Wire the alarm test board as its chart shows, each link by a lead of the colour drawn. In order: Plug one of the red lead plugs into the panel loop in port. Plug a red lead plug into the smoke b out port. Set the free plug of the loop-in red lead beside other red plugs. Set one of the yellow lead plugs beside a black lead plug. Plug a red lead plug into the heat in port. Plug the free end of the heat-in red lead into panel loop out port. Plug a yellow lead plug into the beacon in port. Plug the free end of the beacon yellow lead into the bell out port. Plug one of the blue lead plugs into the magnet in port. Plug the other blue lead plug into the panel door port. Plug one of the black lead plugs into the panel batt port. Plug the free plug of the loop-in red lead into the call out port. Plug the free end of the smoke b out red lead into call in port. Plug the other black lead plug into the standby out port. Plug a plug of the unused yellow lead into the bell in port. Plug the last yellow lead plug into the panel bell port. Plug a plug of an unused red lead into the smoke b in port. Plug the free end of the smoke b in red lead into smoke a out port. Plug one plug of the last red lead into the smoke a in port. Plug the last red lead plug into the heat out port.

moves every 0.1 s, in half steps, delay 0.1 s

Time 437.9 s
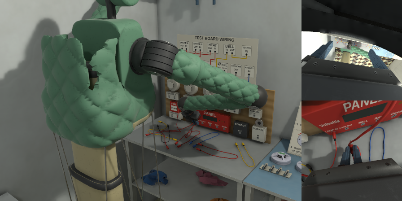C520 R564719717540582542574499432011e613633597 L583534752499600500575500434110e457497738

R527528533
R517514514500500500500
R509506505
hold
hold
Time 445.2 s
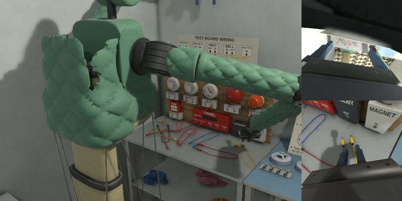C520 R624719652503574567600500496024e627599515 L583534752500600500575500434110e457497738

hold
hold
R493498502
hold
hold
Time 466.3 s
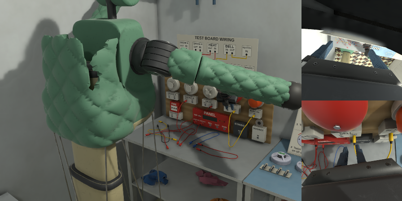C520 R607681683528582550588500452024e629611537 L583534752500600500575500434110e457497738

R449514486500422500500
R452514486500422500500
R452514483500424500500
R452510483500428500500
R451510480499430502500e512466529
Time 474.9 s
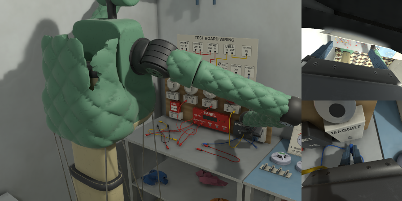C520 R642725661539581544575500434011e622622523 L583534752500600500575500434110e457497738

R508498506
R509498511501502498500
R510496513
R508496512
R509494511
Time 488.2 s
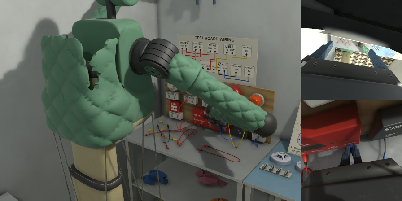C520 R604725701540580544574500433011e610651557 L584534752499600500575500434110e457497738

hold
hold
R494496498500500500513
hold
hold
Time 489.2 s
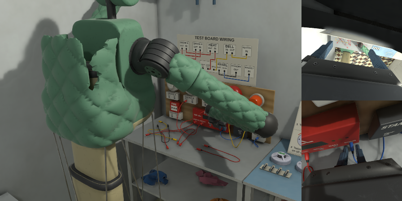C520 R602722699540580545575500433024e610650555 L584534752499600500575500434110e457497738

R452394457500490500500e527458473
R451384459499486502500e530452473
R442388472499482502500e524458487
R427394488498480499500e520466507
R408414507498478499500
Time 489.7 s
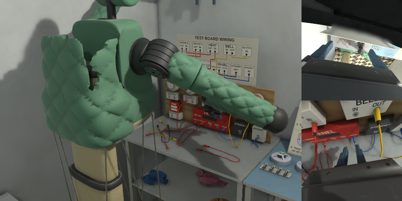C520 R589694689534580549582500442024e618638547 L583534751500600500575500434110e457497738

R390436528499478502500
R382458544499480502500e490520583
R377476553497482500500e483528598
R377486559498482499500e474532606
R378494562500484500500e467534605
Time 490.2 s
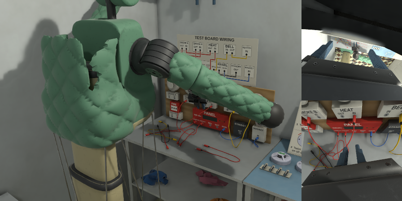C520 R564682697526581553590500456024e616641561 L583534752499600500575500434110e457498738

R380496562500484500500e462534604
R382498560500484500500e458530606
R382500563500484500500e454528605
R385506565500482500500e451524602
R391520571499480502500e447522597
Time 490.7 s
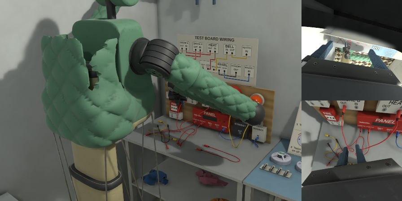C520 R534682712518581556595500469024e606649587 L583534752499600500575500434110e457497738

R400540573499478502500e448520587
R429562569500478500500e456516562
R464588564500476500500e468514535
R500606552500478500500e483512511
R521612541500480500500e489514501
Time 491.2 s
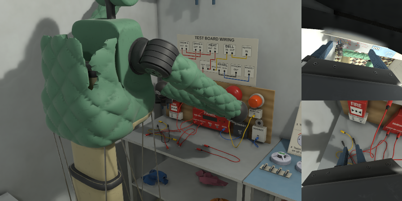C520 R513695730508582557599499488024e593654606 L583534752500600500575500434110e457497738

R524598528502486501500e490514497
R515572513502492501500
R507546501
R503524497
R501506498500500500500
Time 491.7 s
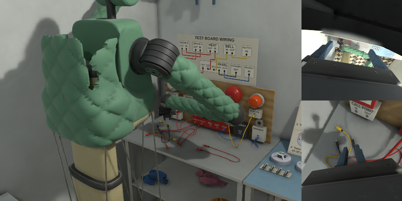C520 R516717737501582558600500498024e590658605 L583534752500600500575500434110e457497738

hold
hold
hold
hold
hold
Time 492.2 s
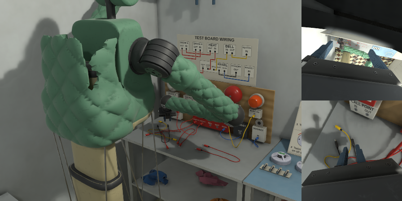C520 R517719738501582557600500498024e590659605 L583534752500600500575500434110e457497738

R503498497
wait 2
R500496497
hold
R500498500500500500495
R500504518500498500500
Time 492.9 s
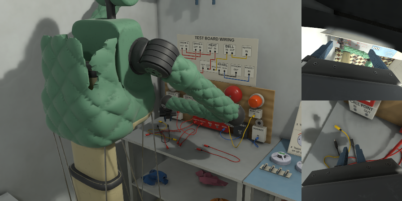C520 R517719737501582557600500498024e590659605 L583534752500600500575500434110e457497738

R499512541500496500500
R499520567500494500500
R500528581500494500500e468488570
R498532580500494500500
R501536561500496500500
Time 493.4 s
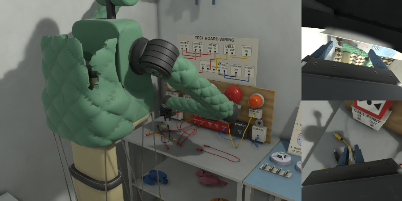C520 R517724752499582557600500503019e586658614 L583534752500600500575500434110e457497738

R501538533
R501536508
R499522486
R500506472
R501500462
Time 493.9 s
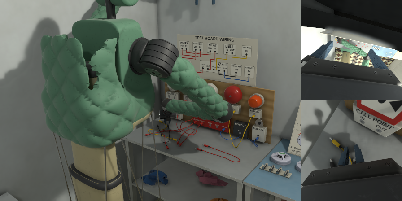C520 R517732758498582557600500504019e580659620 L583534752500600500575500434110e457497737

R500498463e513500482
R501500462e514498483
R501498464500498500500
R500500466
R500498472
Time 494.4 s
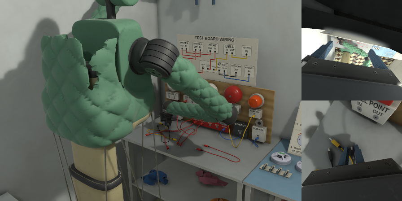C520 R518732749498582558600500504019e584660613 L583534752500600500575500434110e457497738

R500498482
R500498487
hold
hold
hold
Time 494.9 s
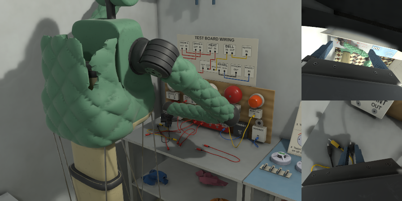C520 R518732745497582557600500505019e585661610 L583534752500600500575500434110e457497738

hold
hold
R500498497500500500481
hold
hold
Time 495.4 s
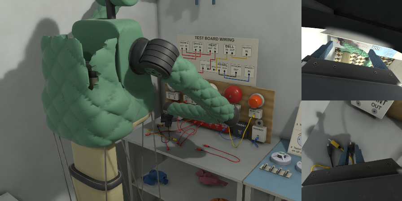C520 R518732745497582557600500504018e586660610 L583534752500600500575500434110e457497738

hold
hold
hold
hold
hold
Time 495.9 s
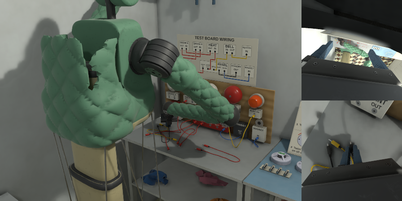C520 R518733745497582557600500504011e585661610 L583534752500600500575500434110e457497738

hold
R497498497
hold
hold
hold
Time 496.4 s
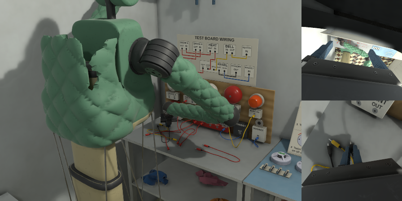C520 R517733745497582557600500504011e585661610 L583534752500600500575500434110e457497738

hold
hold
R498474496
R496446492500502500500
R490416481500508500500e517480504
R482400469500512500500e518480500
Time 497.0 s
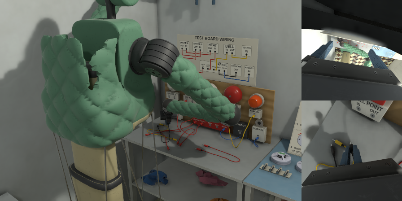C520 R517726745498582557600500503011e587660609 L583534752500600500575500434110e457497738

R474388460500514500500e516484500
R472386453500516500500e513488500
R478390445500518500500e513488497
R487392437500520500500e515488492
R503404424498522499500e521490478
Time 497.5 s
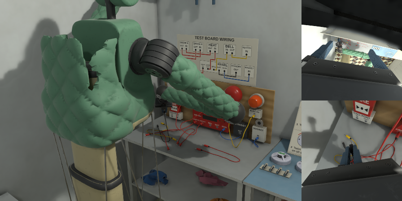C520 R512698733506582557599500489011e591656608 L583534752500600500575500434110e457497738

R519420412498522499500e528492461
R543444403500522500500e537492437
R558468397500520500500e542492415
R572492401500520500500e543492403
R583506408500520500500e542490394
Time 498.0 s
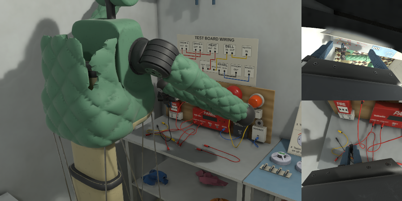C520 R521683710516582555596500471011e599654595 L583534752500600500575500434110e457497738

R592526418498520499500e538490393
R597538428498520499500e533488392
R596548442500518500500e524486403
R599554450500518500500e519486409
R602560460501518498500e514488421
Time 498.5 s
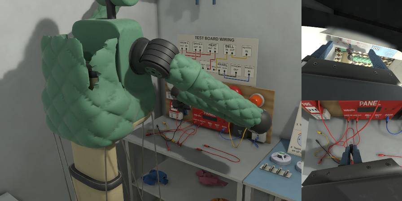C520 R546692692525582551590500455011e608651568 L583534752500600500575500434110e457497738

R603562471501520498500e510490438
R598564489498520499500e504496461
R600564506498520499500e500498482
R594560532500518500500e495506512
R587558552500516500500e492512535
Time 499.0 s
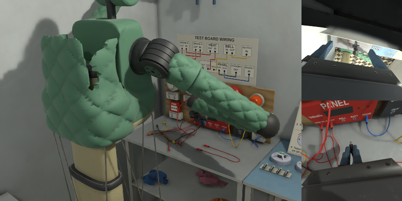C520 R572709689534582546581500441011e611649553 L583534752500600500575500434110e457497738

R575558566500514500500e488518555
R566556568501510498500e485518561
R546542554
R529528537
R512512520500500500500
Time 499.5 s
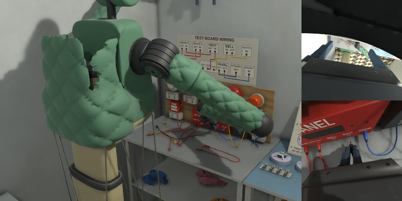C520 R590723704538582543575500434011e608653562 L584534752499600500575500434110e457497738

R504504508
hold
R497498500
hold
hold
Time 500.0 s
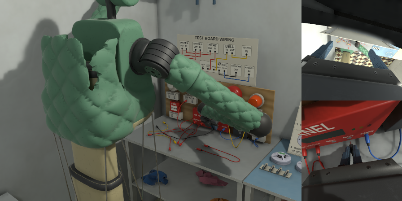C520 R591725706538582543575500434011e607654564 L583534751500600500575500434110e457497738

hold
hold
hold
hold
hold
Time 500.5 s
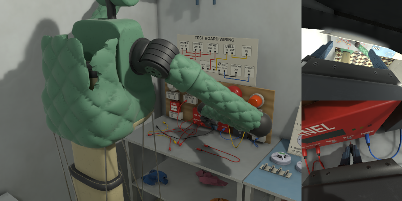C520 R591725706538582543575500434011e607654564 L583534752499600500575500434110e457497738

R496496502
hold
hold
hold
hold
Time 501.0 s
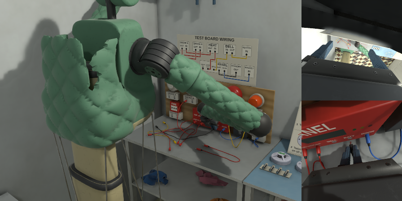C520 R591725706538582543575500434011e607654565 L583534752499600500575500434110e457497738

hold
R502498504503500497500
R506498508
R508498512503500497500
R510496513
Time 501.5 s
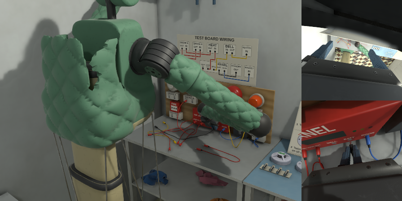C520 R592725707539581544575500434011e607654565 L583534752500600500575500434110e457497738

R508498512
R508496512
R511496515
R514496517
R514496517e501496524
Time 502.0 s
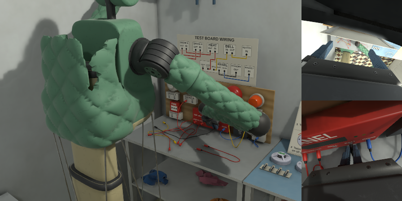C520 R594725710539581544575500434011e607654567 L583534751500600500575500434110e457497738

hold
R505496507
R502496504
hold
R502496504
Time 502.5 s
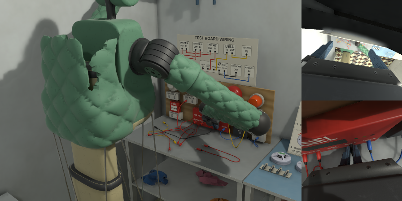C520 R594725710539581543575500434011e607653567 L584534752499600500575500434110e458498738

hold
hold
R497496500
R494496498
hold
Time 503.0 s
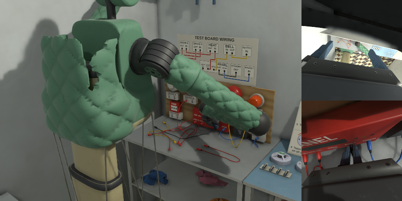C520 R594725710539581544575500434011e607654567 L584534752499600500575500434110e458497738

hold
R494496498500500500500
hold
R495496496500500500513
hold
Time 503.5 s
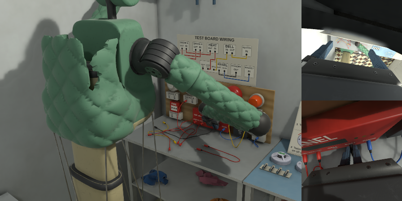C520 R594725710539581544575500434011e607654567 L583534752500600500575500434110e457497738

hold
hold
R494494498
R486476488
R477454478500496500500
